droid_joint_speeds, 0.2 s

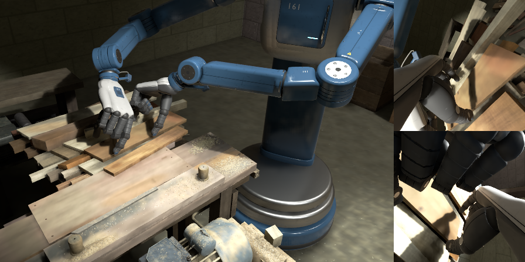R joints 19 63 -22 100 78 -50 -66, 742 -499 96, 47 -23 -86, 37 93 -5, 62, tips 21 10 177, 21 123 178, 9 62 105, -14 57 94, -30 56 85. L joints 67 -8 -90 80 -123 41 152, 593 -444 95, 46 -22 -86, 37 93 -5, 63, tips 21 -9 177, 22 -124 178, 9 -62 105, -14 -57 94, -30 -55 85. Torso joints 312. Camera 1537 146 771, -78 -32 -54, -39 92 2

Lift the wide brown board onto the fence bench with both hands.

[-0.05, -0.05, -0.03, -0.06, -0.02, 0.08, -0.06, 0.55, 0.000, 0.000, 0.000, 0.000, 0.000, 0.000, 0.000, 0.000, 0.000, 0.000, 0.000, 0.000, 0.000, 0.000, 0.000, -0.09, -0.01, -0.03, -0.07, -0.04, -0.06, -0.05, 0.54, 0.000, 0.000, 0.000, 0.000, 0.000, 0.000, 0.000, 0.000, 0.000, 0.000, 0.000, 0.000, 0.000, 0.000, 0.000, 0.000]
